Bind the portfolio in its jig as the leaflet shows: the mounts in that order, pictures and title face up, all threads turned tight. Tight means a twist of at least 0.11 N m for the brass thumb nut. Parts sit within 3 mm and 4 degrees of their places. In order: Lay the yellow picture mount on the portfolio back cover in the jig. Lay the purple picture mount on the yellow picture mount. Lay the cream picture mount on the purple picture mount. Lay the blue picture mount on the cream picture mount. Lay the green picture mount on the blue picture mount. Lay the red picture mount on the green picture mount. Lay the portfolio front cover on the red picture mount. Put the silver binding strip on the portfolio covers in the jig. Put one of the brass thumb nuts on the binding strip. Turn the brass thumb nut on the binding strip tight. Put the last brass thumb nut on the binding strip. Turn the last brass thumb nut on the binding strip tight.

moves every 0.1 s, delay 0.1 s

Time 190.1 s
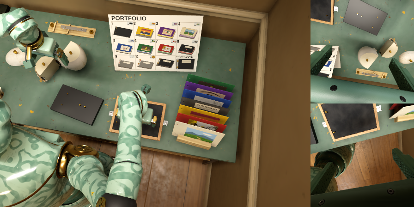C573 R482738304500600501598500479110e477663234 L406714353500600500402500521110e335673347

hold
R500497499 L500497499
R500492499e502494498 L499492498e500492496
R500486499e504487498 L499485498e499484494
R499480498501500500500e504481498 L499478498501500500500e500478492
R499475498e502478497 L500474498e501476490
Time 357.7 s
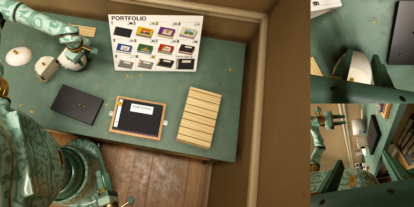C573 R444780260469517594521597490073e442731150 L417771384501600500445501416036e350703402

L461495542500492501500
L461499543501492501500e460509485
L460502544501493501500e465510485
L461503543500493501500e471508486
L460505543500493501500e476506487
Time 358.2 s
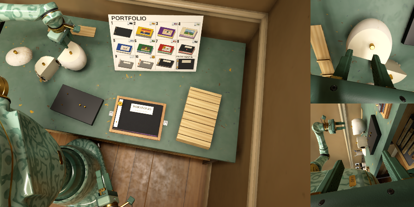C573 R444780260469517594521597490073e442731150 L397770406501600500457500410036e327708395

L460508543501492501500e479504488
L462514541501493501500e485505490
L464521539501493501500
L465527538501494501500
L466530536501494500500
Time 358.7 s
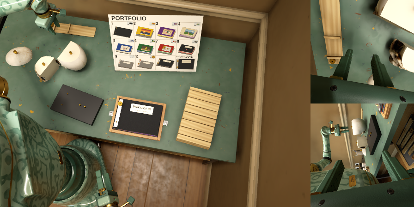C573 R444780260469517594521597490073e442731150 L378777427500600500469500405036e317711389

L466531536501494500500
L466530536501494500500e507505504
L467529536501494501500e511508505
L469528534500494501500
L473524530501495500500
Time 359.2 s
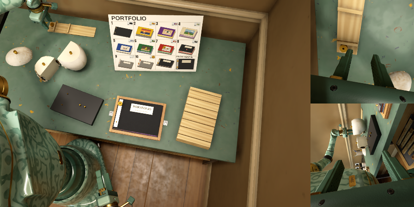C573 R444780260469517594521597490073e442731150 L362793446500600499479499402036e320713391

L477519524501496500500e519495510
L485512517e517493508
L492505509501499501500e510496505
hold
hold
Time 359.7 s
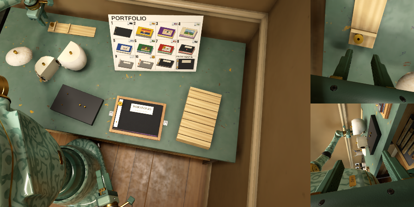C573 R444780260469517594521597490073e442731150 L353800455500600499484499401036e329712395

hold
L506507503e514494505
L511513506501499500497e531490513
L513517508e540492514
L510519506500499500500
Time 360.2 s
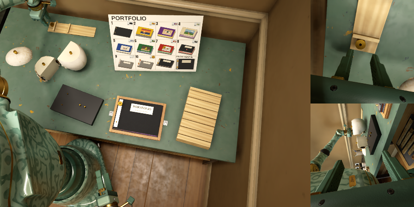C573 R444780260469517594521597490073e442731150 L356804456500600500485500401033e335709398

L506517503500499500500
L503514501
L500510500
L500508500
L500505500
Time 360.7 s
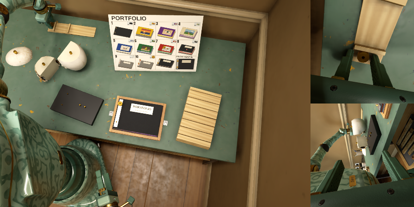C573 R444780260469517594521597490073e442731150 L358812457500600500486500401033e349712401

hold
hold
L500500500500500500480
hold
hold
